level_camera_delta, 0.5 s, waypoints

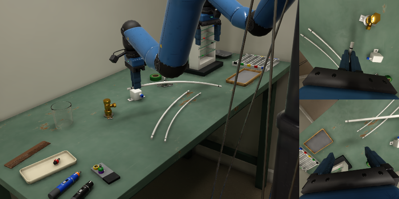R 236 421 1500, 0 100 0, -88 0 -47, 94. L -85 521 1261, 1 100 0, -40 1 92, 8. Base. Camera 1509, -3 42 91, 100 6 0

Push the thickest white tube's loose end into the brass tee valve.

R500499499 L460560540501513500492 B500500500
